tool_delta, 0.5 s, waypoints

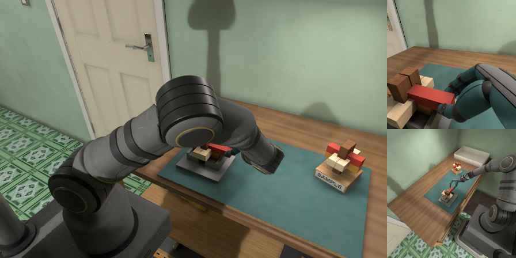R 89 544 643, -61 68 40, 53 -3 85, 18, tips 12 22 104, 17 53 105, 4 53 106. Base. Camera 1462, -2 58 81, 100 4 0

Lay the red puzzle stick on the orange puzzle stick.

R515499517500500500485t502524492i500487496m500490496
